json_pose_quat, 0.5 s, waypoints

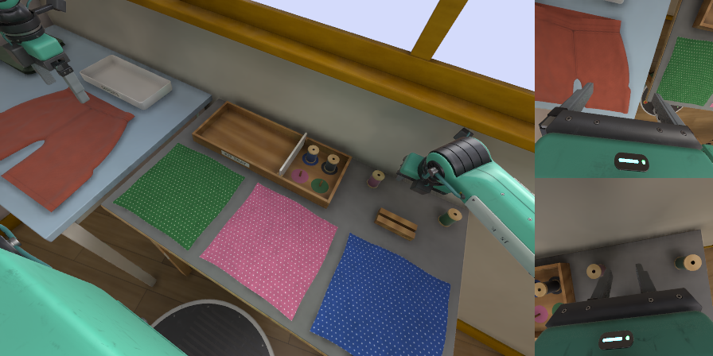R 718 -256 88, 44 1 -90, 1 -100 -1, 44. L 406 562 218, 0 0 -100, 0 -100 0, 110. Base. Camera 203 -83 609, 51 24 -83, 50 -86 6
{"right": {"position": [0.718, -0.256, 0.088], "rotation": [0.004, -0.974, -0.003, -0.227], "gripper": 0.044}, "left": {"position": [0.406, 0.562, 0.218], "rotation": [0.001, 1.000, 0.000, -0.001], "gripper": 0.110}, "base": [0.000, 0.000, 0.000]}

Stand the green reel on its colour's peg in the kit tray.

{"right": {"position": [0.722, -0.396, 0.074], "rotation": [0.003, -0.982, -0.005, -0.188]}, "left": {"position": [0.406, 0.561, 0.219], "rotation": [0.000, 1.000, 0.000, -0.001]}}
